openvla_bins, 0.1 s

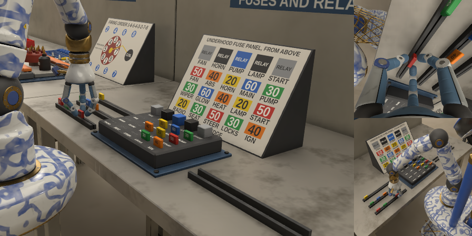R -291 -22 1206, -3 96 29, 80 -15 58, 23, tips 0 -19 147, 17 10 147, -17 10 146. Base. Camera 1258, 3 -96 -29

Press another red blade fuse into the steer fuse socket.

128 129 128 128 128 128 8 128 127 127 128 128 127 128 128 127 128 128 128
